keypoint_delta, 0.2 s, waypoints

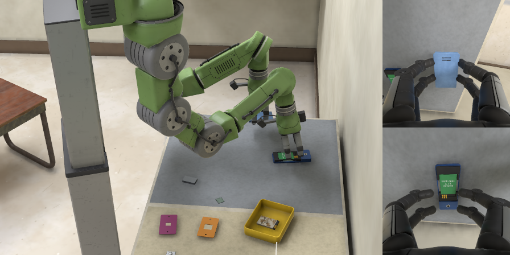R 262 1149 1556, 18 98 0, -1 0 100, 42, tips 18 -29 132, 18 29 132, -18 28 132, -18 -28 132. L 171 1121 1718, 2 100 1, -1 -1 100, 41, tips 18 28 146, 18 -29 146, -18 -29 146, -18 29 146. Base. Camera 1181, -2 56 83, 100 4 0

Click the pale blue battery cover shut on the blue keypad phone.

R498487470499501472499501528t500483515i500515514m500515514r500485514 L501506470500500486500500516t500476491i500537484m500536485r500463483 B500500500
